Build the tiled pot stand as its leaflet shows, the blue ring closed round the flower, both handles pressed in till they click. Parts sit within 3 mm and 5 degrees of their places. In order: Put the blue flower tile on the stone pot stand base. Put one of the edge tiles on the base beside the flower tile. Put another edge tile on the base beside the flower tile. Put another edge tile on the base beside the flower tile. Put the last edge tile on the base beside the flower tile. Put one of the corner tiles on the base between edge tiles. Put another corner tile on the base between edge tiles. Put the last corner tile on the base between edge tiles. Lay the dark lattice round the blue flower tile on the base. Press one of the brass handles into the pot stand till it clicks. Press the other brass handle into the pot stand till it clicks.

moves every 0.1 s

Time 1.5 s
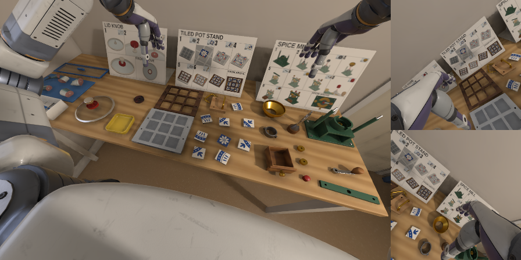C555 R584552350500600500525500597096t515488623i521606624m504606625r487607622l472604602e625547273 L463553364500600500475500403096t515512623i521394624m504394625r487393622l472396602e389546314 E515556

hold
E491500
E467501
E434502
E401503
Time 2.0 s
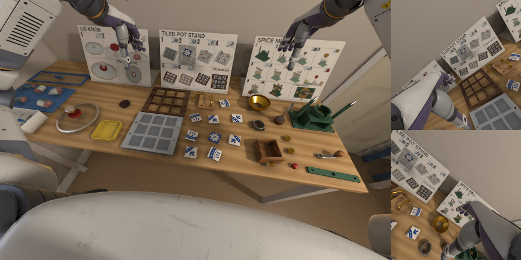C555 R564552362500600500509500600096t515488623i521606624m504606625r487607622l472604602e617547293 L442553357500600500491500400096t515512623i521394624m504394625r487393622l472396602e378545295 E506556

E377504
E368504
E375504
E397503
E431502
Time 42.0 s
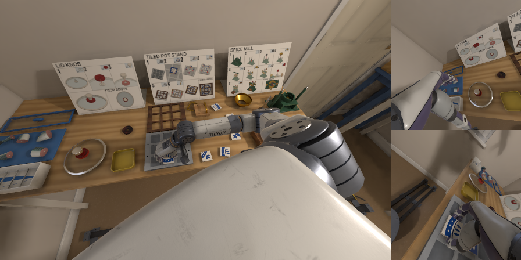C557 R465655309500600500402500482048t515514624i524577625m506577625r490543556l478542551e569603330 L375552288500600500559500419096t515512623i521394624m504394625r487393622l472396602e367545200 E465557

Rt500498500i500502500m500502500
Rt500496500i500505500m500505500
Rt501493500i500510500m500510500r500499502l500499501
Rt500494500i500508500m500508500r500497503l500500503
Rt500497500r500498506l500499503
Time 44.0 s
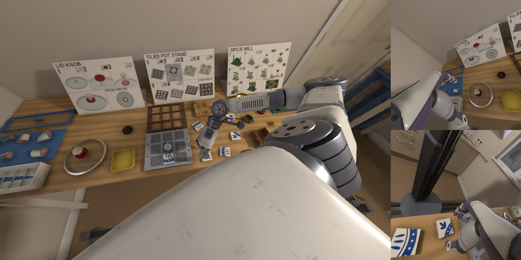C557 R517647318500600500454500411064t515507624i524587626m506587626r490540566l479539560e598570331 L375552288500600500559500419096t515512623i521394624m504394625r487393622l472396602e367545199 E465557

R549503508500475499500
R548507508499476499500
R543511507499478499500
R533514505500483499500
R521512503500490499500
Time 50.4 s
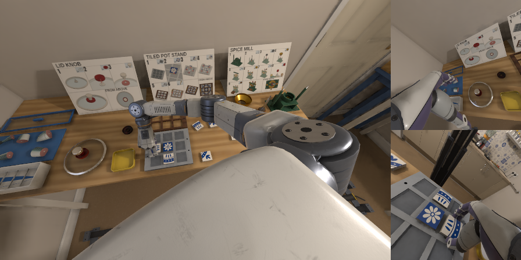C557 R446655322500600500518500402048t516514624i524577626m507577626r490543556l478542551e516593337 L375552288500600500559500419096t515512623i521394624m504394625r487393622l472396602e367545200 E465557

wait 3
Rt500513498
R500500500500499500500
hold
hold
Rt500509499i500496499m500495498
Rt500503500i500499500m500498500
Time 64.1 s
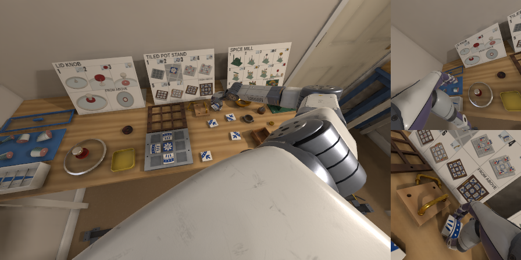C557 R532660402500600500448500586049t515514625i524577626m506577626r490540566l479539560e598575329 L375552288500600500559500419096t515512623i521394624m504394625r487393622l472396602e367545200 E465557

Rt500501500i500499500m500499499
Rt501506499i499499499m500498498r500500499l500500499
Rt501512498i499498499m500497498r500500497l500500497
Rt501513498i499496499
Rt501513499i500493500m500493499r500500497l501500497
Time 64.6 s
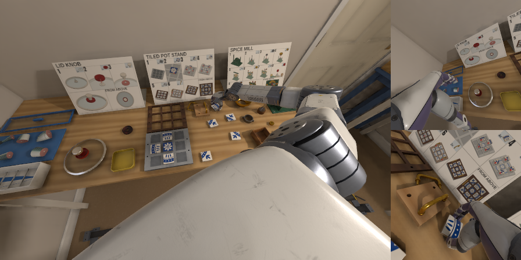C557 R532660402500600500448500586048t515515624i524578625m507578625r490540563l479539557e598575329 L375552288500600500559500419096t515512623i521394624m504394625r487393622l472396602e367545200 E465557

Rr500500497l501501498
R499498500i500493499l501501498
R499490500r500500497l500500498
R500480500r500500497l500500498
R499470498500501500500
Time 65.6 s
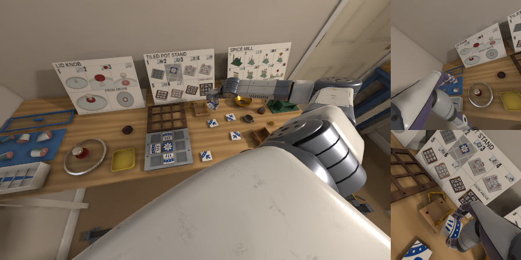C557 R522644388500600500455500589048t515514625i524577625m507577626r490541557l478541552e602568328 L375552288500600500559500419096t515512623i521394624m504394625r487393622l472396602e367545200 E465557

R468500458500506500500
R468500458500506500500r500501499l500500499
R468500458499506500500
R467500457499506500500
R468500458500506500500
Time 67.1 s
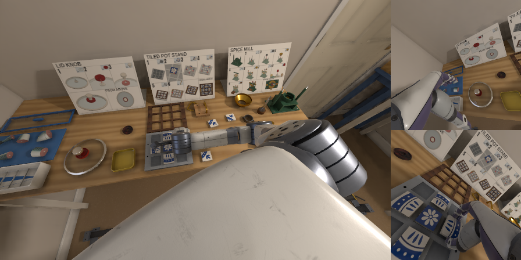C557 R479651329500600500482500598048t515514625i524577625m507577626r490542556l478542551e564613322 L375552288500600500559500419096t515512623i521394624m504394625r487393622l472396602e367545200 E465557

hold
hold
hold
hold
hold
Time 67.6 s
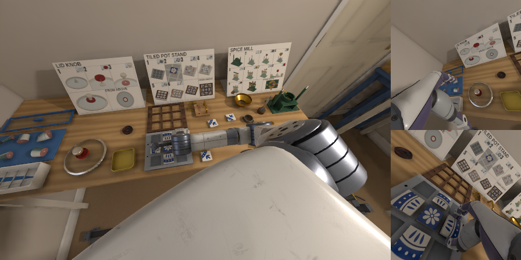C557 R478653328500600500482500598048t515514625i524577625m507577626r490542556l478542551e564613321 L375552288500600500559500419096t515512623i521394624m504394625r487393622l472396602e367545200 E465557

R500503501
R500507501
R500507501
R500505500
R500503500
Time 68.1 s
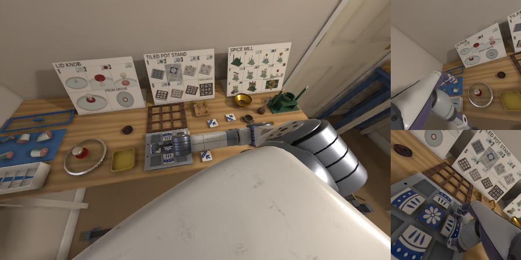C557 R478656329500600500482500598048t515514625i524577625m507577626r490542556l478542551e565613320 L375552288500600500559500419096t515512623i521394624m504394625r487393622l472396602e367545199 E465557

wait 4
Rt500506500i500497500m500497500
Rt500501500i500499500m500499500
Rt500498500i500502500m500502500
Rt500496500i500504500m500505500
Rt500492500i500510500m500510500r500499502l500499501
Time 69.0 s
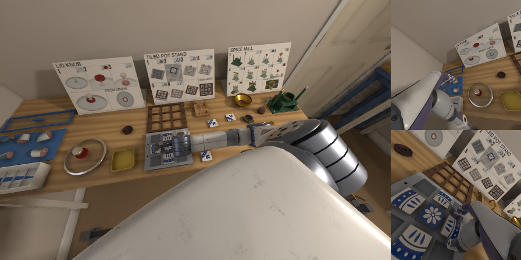C557 R478656329500600500482500598052t515512625i524578625m507579626r490542556l478542551e565613320 L375552288500600500559500419096t515512623i521394624m504394625r487393622l472396602e367545200 E465557

Rt500494500l501497503
Rt500497500i500505500r500499506l501498505
Rm500501500r500499504
R500495500t500501500e500497504
R501486500r500500502l500500502e498495507
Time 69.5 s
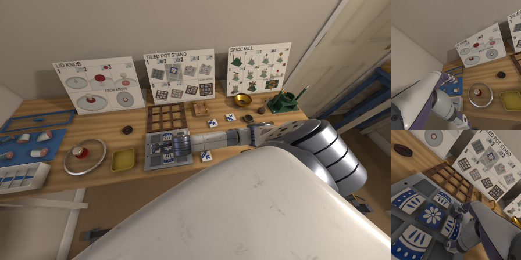C557 R478655329500600500482500598065t515506625i524586625m507587626r490540562l479539556e564613321 L375552288500600500559500419096t515512623i521394624m504394625r487393622l472396602e367545200 E465557

R507480506i499500500r500500502
R519481515500498500500r500500502l500500502
R530486525499497500500r500500502
R539493532499496500500r500500502l500500502
R543498534500495500500r500500502
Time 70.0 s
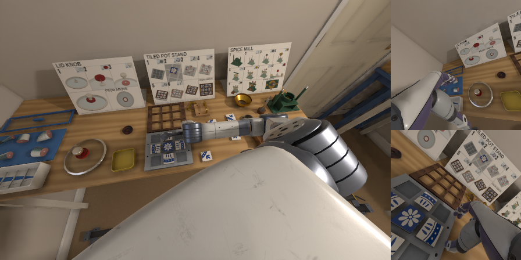C557 R489647338500600500478500598065t515507625i523586625m507587626r490540565l478539558e578603326 L375552288500600500559500419096t515512623i521394624m504394625r487393622l472396602e367545199 E465557

R545500535500495500500e550451504
R543500535500496500500l501500501e545448503
R543500536500496500500
R544501536500496500500
R543504535500495501500
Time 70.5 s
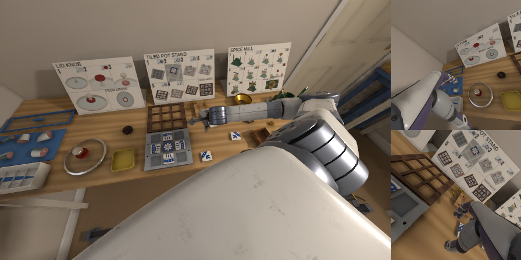C557 R512647357500600500470501595065t515507625i523586625m507587626r490540566l479539560e600577326 L375552288500600500559500419096t515512623i521394624m504394625r487393622l472396602e367545199 E465557

R538509531500496501500
R529514524500497500500
R518513514
R507507506
hold
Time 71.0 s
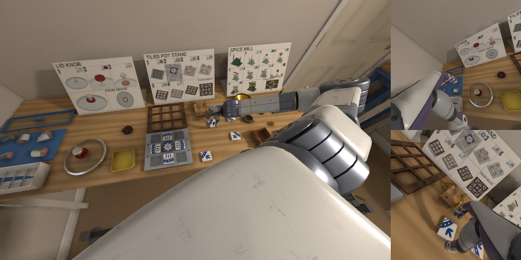C557 R525653368500600499466501594065t515507625i523586625m507587626r490540566l479539560e606566325 L375552288500600500559500419096t515512623i521394624m504394625r487393622l472396602e367545199 E465557

hold
hold
hold
R500510500
R500519500
R499520499
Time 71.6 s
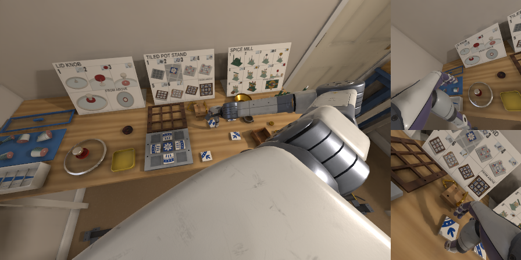C557 R525657368500600499466501594065t515507625i523586625m507587626r490540566l479539560e605569325 L375552288500600500559500419096t515512623i521394624m504394625r487393622l472396602e367545200 E465557

R500514500
R500508500
hold
Rm499500499
R500500500500499500500
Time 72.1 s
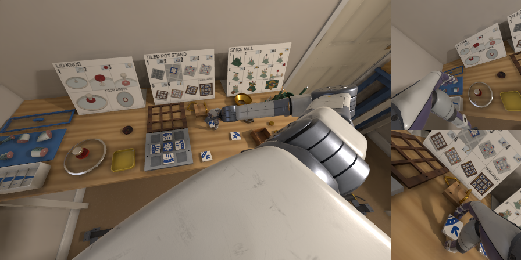C557 R525660368500600500466500594065t515507625i523586625m506586625r490540566l479539560e604572324 L375552288500600500559500419096t515512623i521394624m504394625r487393622l472396602e367545200 E465557

hold
hold
Rt500503499i500494500m500494500
Rt500509499i500488500m500488500
Rt500510500i500488500
Rt500511500i500488500m500488500
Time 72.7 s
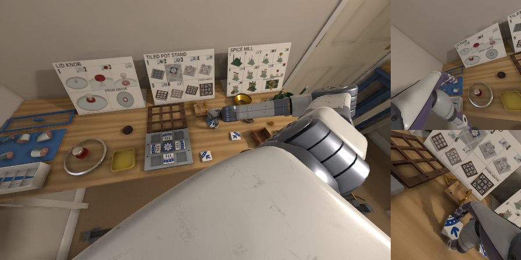C557 R525660368500600500465500594050t515513624i523577626m506577625r490540566l479539560e604572324 L375552288500600500559500419096t515512623i521394624m504394625r487393622l472396602e367545199 E465557

Rt500501500i500499500m501500500
Rt501505499i500499499m500499499r500500499l500500499
Rt501511499i500497499m500498499r500500497l500500497
Rt501513499i500495499m500496499
Rt501511499m500495499r500500497l501500497
Rt500512499i499492499m500493499r500500497l501501497
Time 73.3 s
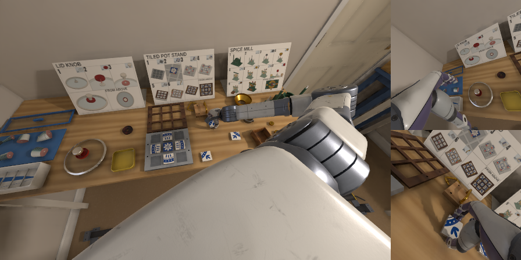C557 R525660368500600500465500594048t515514624i524577625m506577625r490540563l479539557e604572324 L375552288500600500559500419096t515512623i521394624m504394625r487393622l472396602e367545199 E465557

R500498500
R500490500r500500497l500500498
R498481500500499500500i499493499r500500497l500500498
R490474496501493500500
R479473490500484500500
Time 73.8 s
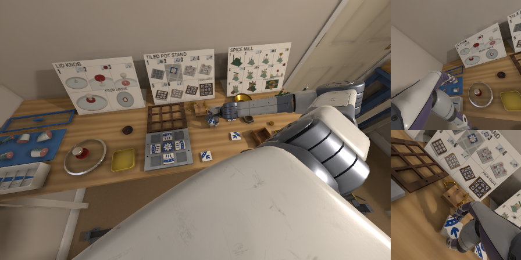C557 R523654368500600500461500592048t515513625i524576625m506576625r490540559l479540553e605568325 L375552288500600500559500419096t515512623i521394624m504394625r487393622l472396602e367545199 E465557

R467480485500473500500t501513498r500501498l500501498
R457489481500466500500
R453497479500463500500
R452499479500462500500r499501499l500501499
R452500478500461500500
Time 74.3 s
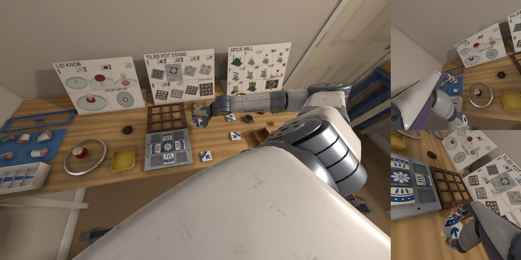C557 R502648357501600500416501555048t515514624i523576625m506576625r490541557l478541551e599573329 L375552288500600500559500419096t515512623i521394624m504394625r487393622l472396602e367545199 E465557

R451500478500461501500
R451502478500461501500t502513499i500494499r500502499e464518521
R455505480500464500500
R463510484500470500500
R474513487500478501500
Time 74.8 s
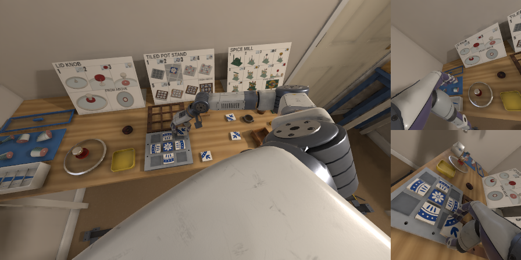C557 R478650346500600500400500492048t516514624i524576625m506576625r490543556l478542551e581583338 L375552288500600500559500419096t515512623i521394624m504394625r487393622l472396602e367544200 E465557

R487509493500489501500
hold
hold
R500500500
hold
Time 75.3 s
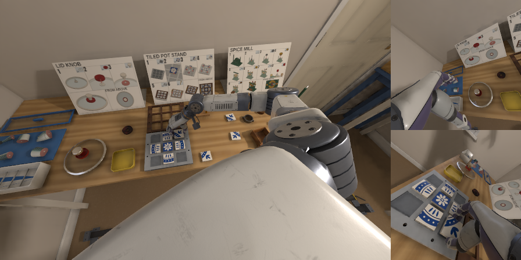C557 R475653345500600500402500483048t516514624i524576625m506576625r490543556l478542551e577586339 L375552288500600500559500419096t515512623i521394624m504394625r487393622l472396602e367545200 E465557

hold
hold
hold
R501503500500499500500
R501507500500498500500
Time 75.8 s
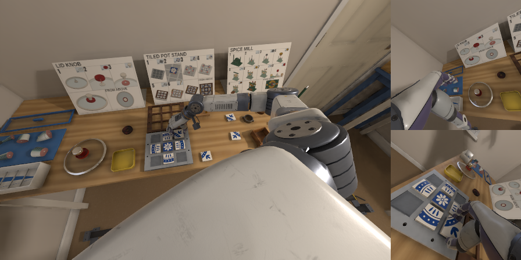C557 R475653345500600500402500482048t516514624i524576625m506576625r490543556l478542551e577586339 L375552288500600500559500419096t515512623i521394624m504394625r487393622l472396602e367545200 E465557

R500508500
R499505500
R500502500
hold
Rt500513498
hold
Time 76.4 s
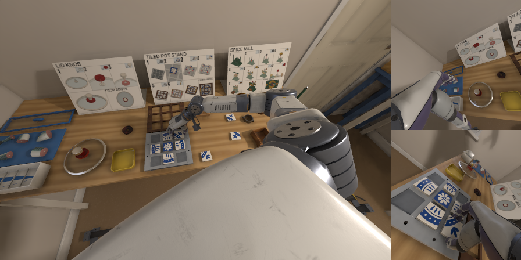C557 R475656344499600500402499481048t516514624i524576625m506576625r490543556l478542551e576587338 L375552288500600500559500419096t515512623i521394624m504394625r487393622l472396602e367545200 E465557

hold
R500500500t500506500i500497500m500497499
Rt501500500i500499500m500499500
Rt500498500i500502500m500502500
Ri500502500
